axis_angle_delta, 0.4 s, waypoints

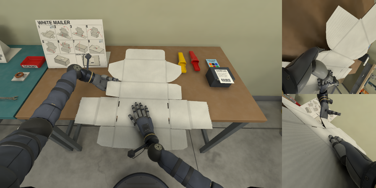R 447 12 745, 54 17 -82, 78 27 57, 31, tips 56 104 75, 27 144 96, 4 154 100, -18 146 96, -40 123 84. L 613 125 888, -21 -98 -6, -42 3 91, 96, tips 15 12 123, 21 -108 123, 4 -106 125, -12 -107 122, -28 -105 102. Base. Head 0 52. Camera 123 1 1419, 62 0 -79, 0 -100 0

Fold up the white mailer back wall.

right position: -1.7 -0.4 0.3; rotation: -0.24 0.97 0.02 21.8; gripper: 1.8; thumb: 0.0 0.1 -0.1; index: 0.0 -0.2 0.3; middle: 0.0 -0.2 0.2; ring: 0.1 -0.4 0.5; little: 0.0 -0.2 0.2
left position: -0.2 0.3 0.3; rotation: -0.38 -0.78 -0.49 8.2; gripper: 9.6; thumb: 0.0 0.0 0.0; index: 0.1 0.3 0.1; middle: 0.0 0.0 0.0; ring: 0.0 0.0 -0.1; little: 0.0 0.0 0.0
base: 0.0 0.0 0.0
head: 0.2 -0.2
